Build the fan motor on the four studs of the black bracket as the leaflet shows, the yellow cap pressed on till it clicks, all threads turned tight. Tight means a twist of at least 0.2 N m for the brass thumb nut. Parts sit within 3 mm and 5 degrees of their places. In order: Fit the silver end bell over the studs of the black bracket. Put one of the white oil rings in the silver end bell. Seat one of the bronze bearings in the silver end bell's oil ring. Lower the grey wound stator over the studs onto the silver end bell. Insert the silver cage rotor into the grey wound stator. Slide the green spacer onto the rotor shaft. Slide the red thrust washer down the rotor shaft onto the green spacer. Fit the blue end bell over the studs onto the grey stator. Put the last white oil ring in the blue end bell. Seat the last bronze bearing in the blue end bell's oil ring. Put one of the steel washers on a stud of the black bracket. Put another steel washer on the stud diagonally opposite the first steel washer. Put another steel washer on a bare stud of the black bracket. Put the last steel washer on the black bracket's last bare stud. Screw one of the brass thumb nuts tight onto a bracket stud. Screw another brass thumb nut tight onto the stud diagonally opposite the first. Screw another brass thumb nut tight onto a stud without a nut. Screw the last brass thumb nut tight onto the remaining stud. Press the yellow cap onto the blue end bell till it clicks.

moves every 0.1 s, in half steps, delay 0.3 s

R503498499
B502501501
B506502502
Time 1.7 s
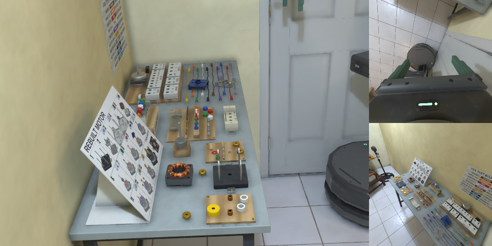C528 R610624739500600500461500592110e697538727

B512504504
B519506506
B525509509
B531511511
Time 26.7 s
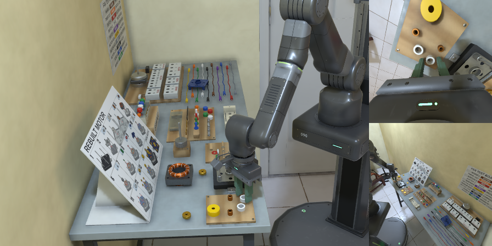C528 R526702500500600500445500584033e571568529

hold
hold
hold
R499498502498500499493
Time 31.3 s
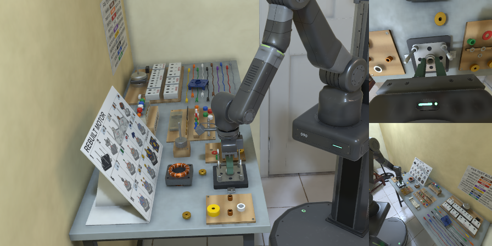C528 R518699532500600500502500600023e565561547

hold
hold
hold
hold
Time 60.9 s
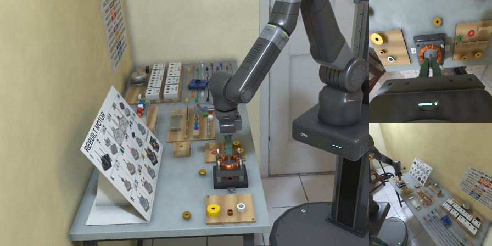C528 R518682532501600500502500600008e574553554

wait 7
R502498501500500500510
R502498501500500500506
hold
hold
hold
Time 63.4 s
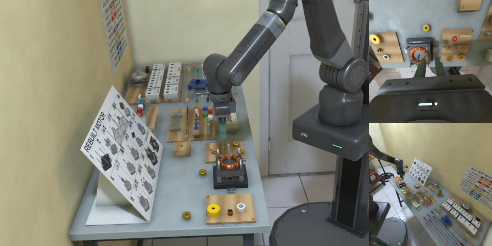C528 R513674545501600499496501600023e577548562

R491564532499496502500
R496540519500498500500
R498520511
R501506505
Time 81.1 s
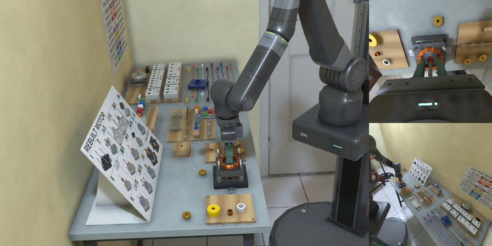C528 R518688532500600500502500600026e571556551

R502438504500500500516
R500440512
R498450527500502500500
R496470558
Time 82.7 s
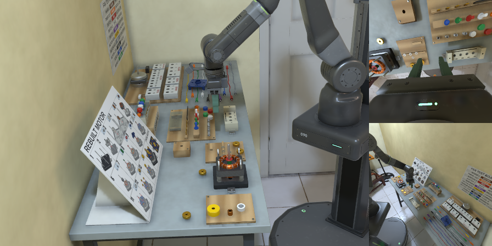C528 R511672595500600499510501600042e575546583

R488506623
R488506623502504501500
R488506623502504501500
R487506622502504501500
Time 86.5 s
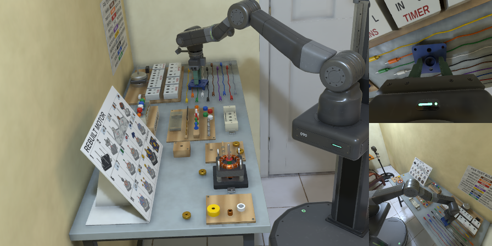C528 R495700724500600500526500597042e546604656

hold
hold
hold
hold
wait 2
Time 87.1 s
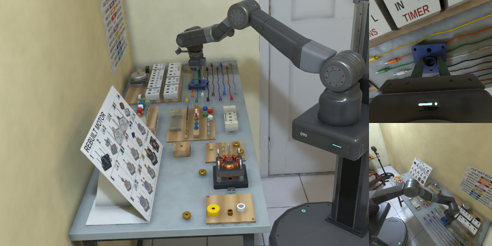C528 R495700724500600500526500597030e546604656

hold
hold
hold
R499496495
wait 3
R502476497
R501452494
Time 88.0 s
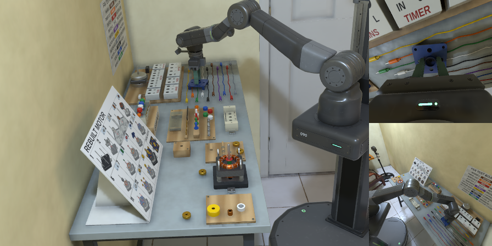C528 R494700724500600500526500597030e546604656

R504440477
R507442456500498500500
R510442432500496500500
R511446414
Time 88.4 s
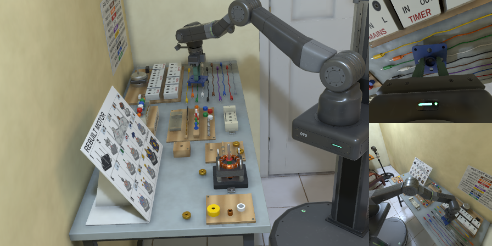C528 R495694723500600500526500597030e547601655

R512458396500496500500
R515472384
R516480377498496499500
R516484377498496499500
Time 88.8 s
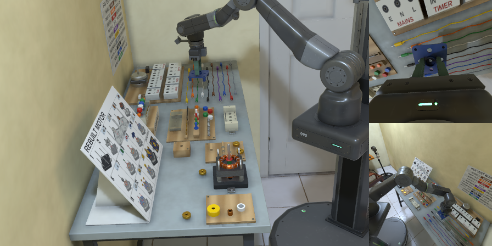C528 R497682707500600500524500597030e551584645

R516484377500496500500
R514484376500494500500
R515484375
R516484377498496499500
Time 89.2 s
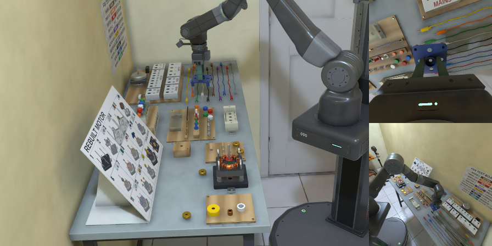C528 R500678680500600500521500598030e556568629

R516484377498494499500
R516484377
R516484377500496500500
R517484376500496500500
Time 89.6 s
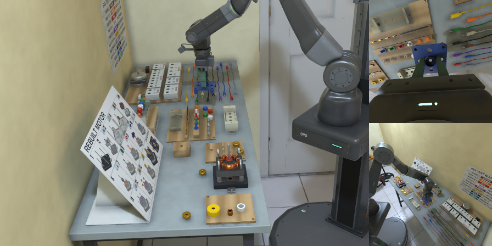C528 R503675652500600500517500599030e561557614

R516484377499496502500
R516484377497494501500
R516484377498494499500
R516484377
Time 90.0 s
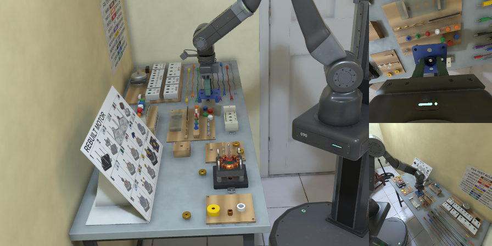C528 R506672624500600501514499599030e568550599

R514484376498496499500
R514484376
R516484377499496502500
R517484376499494502500
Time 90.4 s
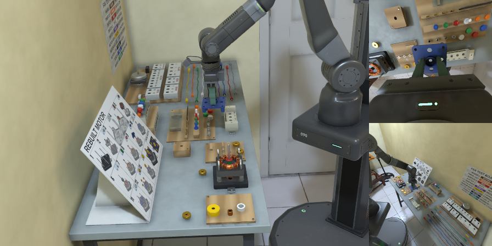C528 R510668597500600501511499599030e575546587

R514482376498494499500
R513484378498496499500
R515488384498496499500
R514492390498496499500
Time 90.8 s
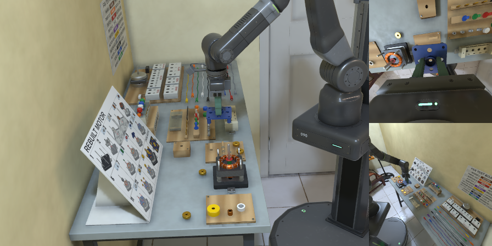C528 R513665570500600501507499600030e581544576

R511494398500496500500
R511498407
R510506436497498501500
R503510467497498501500
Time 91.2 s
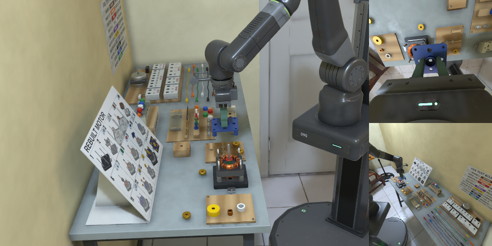C528 R516663544500600501504499600030e584544567

R501508487
R501504494
hold
hold
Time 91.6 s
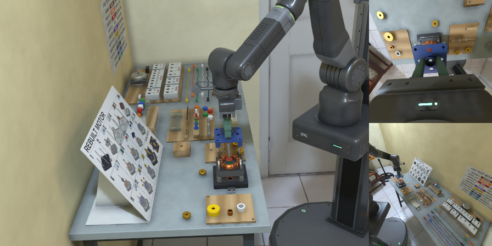C528 R518665532500600500502500600030e583546560

R502498501
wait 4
R502500504
R504500505
hold
hold
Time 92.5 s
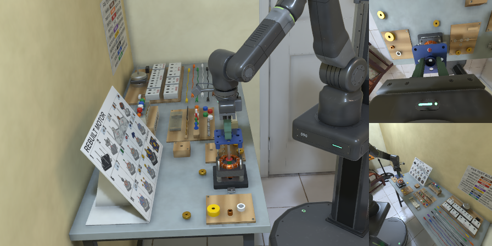C528 R518665531500600500502500600030e583547560

hold
R502512501
R500526500
R500528500
R502522501
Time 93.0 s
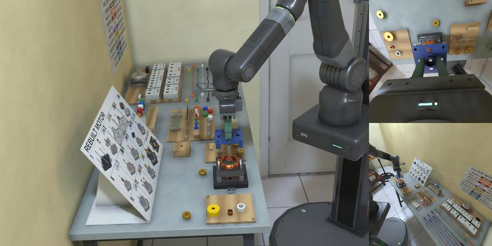C528 R518666532500600500502500600030e583546560

R503516502
R502512501
hold
hold
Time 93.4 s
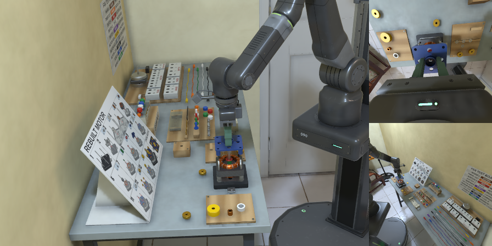C528 R518672532500600500502500600030e580548557

hold
R502510501
R502522501
R502522501
R502514501
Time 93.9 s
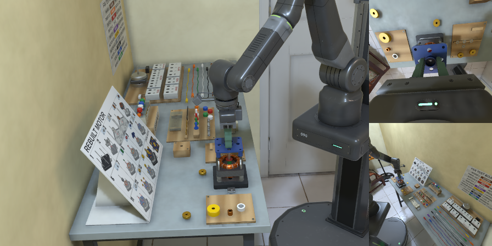C528 R518673532500600500502500600030e579549557

hold
hold
R502498501
hold
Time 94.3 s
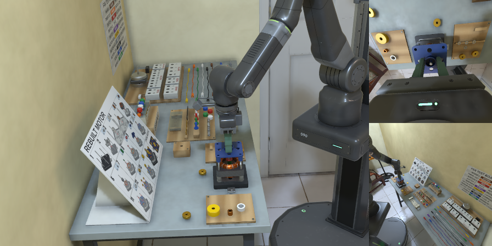C528 R518678532500600500502500600030e576551555

R502502501
R502518501
R502536501
R502536501
R502522501
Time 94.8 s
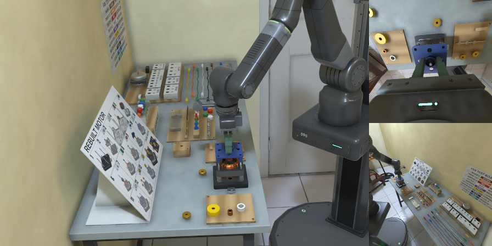C528 R518679532500600500502500600030e576551555

R503510502
hold
hold
R502500501500500500510
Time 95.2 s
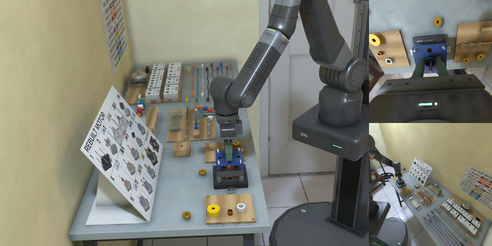C528 R518685532500600500502500600030e572554552

R502500501500500500507
hold
hold
hold
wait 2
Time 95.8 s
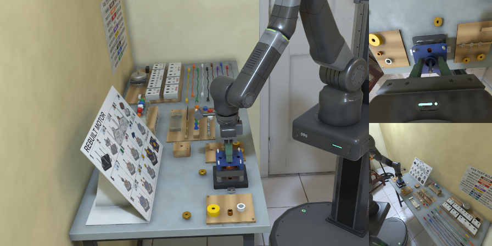C528 R518686532500600500502500600040e572554552

hold
R502478501
R503456499
R503442499
R501440498500500500496
